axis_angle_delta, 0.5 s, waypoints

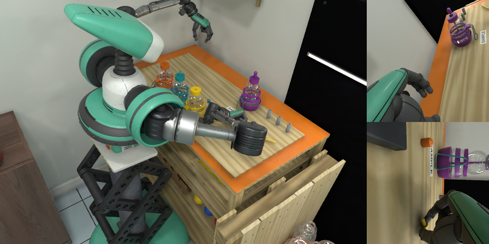R 498 -178 886, 36 -60 -72, 86 51 1, 3, tips 15 35 124, 16 62 125, 6 44 69, -10 40 61, -21 39 56. L 630 327 1095, 0 0 -100, -64 77 0, 40, tips 15 -19 124, 23 -74 125, 6 -74 125, -10 -40 66, -21 -39 59. Base. Camera -330 -858 1848, 44 61 -66, 82 -57 2

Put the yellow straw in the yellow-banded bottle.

right position: 0.0 0.0 2.5; rotation: 0.81 0.58 -0.01 2.8; gripper: 0.1; thumb: 0.1 0.6 -0.1; index: 0.1 -0.5 -0.1; middle: 0.0 0.0 -0.3; ring: 0.0 0.1 -0.2; little: 0.0 0.1 -0.2
left position: 0.0 0.0 0.0; gripper: 4.0; thumb: 0.0 0.0 0.0; index: 0.0 -0.1 0.0; middle: 0.0 -0.1 0.0; ring: 0.0 0.0 0.0; little: 0.0 -0.1 0.0
base: 0.0 0.0 0.0
